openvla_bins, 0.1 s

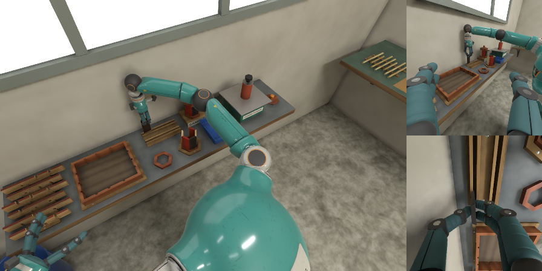R -292 -74 1116, 0 62 78, 56 65 -51, 1, tips 0 -11 144, 12 7 146, -12 8 146. L -420 271 661, 32 -70 64, 94 28 -17, 126, tips 0 75 145, 12 -74 147, -12 -74 147. Base. Camera 937, 0 -62 -78

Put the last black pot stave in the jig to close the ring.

130 124 123 128 112 108 0 128 128 128 128 128 128 128 128 128 128 128 128 128 128 128 255 128 128 128 128 128 128 128 128 128 128 128 128
